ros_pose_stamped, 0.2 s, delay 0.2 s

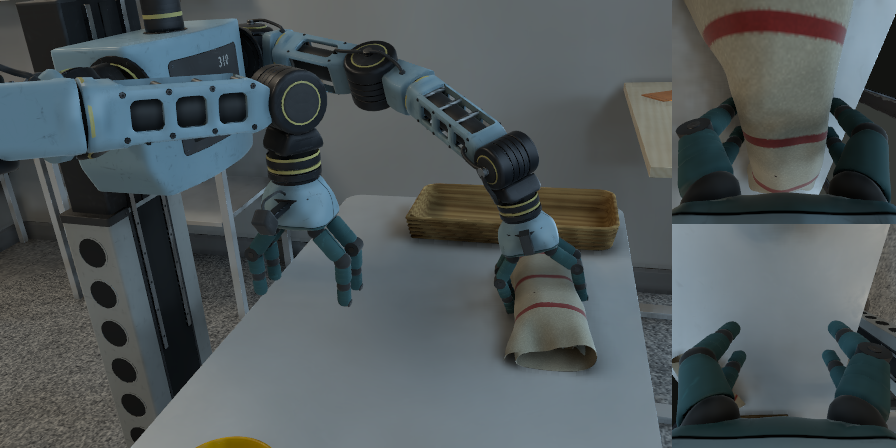R 382 -269 176, 0 0 -100, -100 1 0, 91, tips 19 -53 131, 19 54 131, -19 54 131, -19 -54 131. L 639 11 33, 27 3 -96, 96 9 28, 88, tips 18 53 132, 19 -51 131, -19 -51 131, -19 52 131. Base. Camera 670 -853 530, -35 85 -40, 93 35 -9
right_pose: {position: {x: 0.3820, y: -0.2694, z: 0.1760}, orientation: {x: 0.702, y: -0.712, z: -0.002, w: 0.000}}
right_gripper: {position: 0.0913}
right_thumb: {thumb_x: 0.0186, thumb_y: -0.0535, thumb_z: 0.1313}
right_index: {index_x: 0.0186, index_y: 0.0540, index_z: 0.1312}
right_middle: {middle_x: -0.0186, middle_y: 0.0536, middle_z: 0.1313}
right_ring: {ring_x: -0.0186, ring_y: -0.0537, ring_z: 0.1312}
left_pose: {position: {x: 0.6391, y: 0.0109, z: 0.0328}, orientation: {x: 0.665, y: 0.733, z: 0.105, w: 0.092}}
left_gripper: {position: 0.0876}
left_thumb: {thumb_x: 0.0182, thumb_y: 0.0528, thumb_z: 0.1315}
left_index: {index_x: 0.0186, index_y: -0.0510, index_z: 0.1311}
left_middle: {middle_x: -0.0186, middle_y: -0.0511, middle_z: 0.1313}
left_ring: {ring_x: -0.0186, ring_y: 0.0523, ring_z: 0.1313}
base: {forward: 0.0000, left: 0.0000, turn_left: 0.000}

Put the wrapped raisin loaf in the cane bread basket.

right_pose: {position: {x: 0.3819, y: -0.2695, z: 0.1760}, orientation: {x: 0.702, y: -0.712, z: -0.001, w: 0.001}}
right_gripper: {position: 0.0915}
right_thumb: {thumb_x: 0.0186, thumb_y: -0.0537, thumb_z: 0.1312}
right_index: {index_x: 0.0186, index_y: 0.0545, index_z: 0.1309}
right_middle: {middle_x: -0.0186, middle_y: 0.0540, middle_z: 0.1312}
right_ring: {ring_x: -0.0186, ring_y: -0.0541, ring_z: 0.1311}
left_pose: {position: {x: 0.6388, y: 0.0108, z: 0.0328}, orientation: {x: 0.665, y: 0.733, z: 0.105, w: 0.092}}
left_gripper: {position: 0.0749}
left_thumb: {thumb_x: 0.0182, thumb_y: 0.0476, thumb_z: 0.1315}
left_index: {index_x: 0.0186, index_y: -0.0434, index_z: 0.1311}
left_middle: {middle_x: -0.0186, middle_y: -0.0446, middle_z: 0.1312}
left_ring: {ring_x: -0.0186, ring_y: 0.0458, ring_z: 0.1312}
base: {forward: 0.0001, left: -0.0001, turn_left: 0.000}
